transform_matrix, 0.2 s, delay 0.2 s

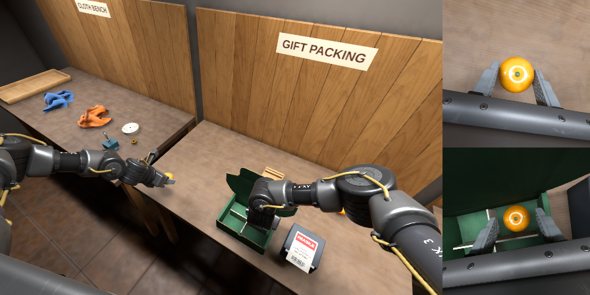R 520 -49 74, 44 -13 -89, -29 -96 -1, 61. L 566 380 118, 54 -19 -82, -33 -94 0, 54. Base. Head 15 45. Camera 129 23 821, 68 18 -71, 26 -97 0
right matrix: 0.849 -0.290 0.442 0.520 -0.260 -0.957 -0.128 -0.049 0.460 -0.006 -0.888 0.074; gripper: 0.061
left matrix: 0.776 -0.329 0.539 0.566 -0.271 -0.944 -0.187 0.380 0.570 -0.001 -0.821 0.118; gripper: 0.054
base: 0.000 0.000 0.000
head: 0.260 0.786

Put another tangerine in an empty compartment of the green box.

right matrix: 0.822 -0.224 0.523 0.472 -0.203 -0.974 -0.100 -0.110 0.532 -0.024 -0.846 0.116; gripper: 0.075
left matrix: 0.778 -0.320 0.541 0.559 -0.264 -0.947 -0.181 0.275 0.570 -0.001 -0.822 0.124; gripper: 0.049
head: 0.260 0.788
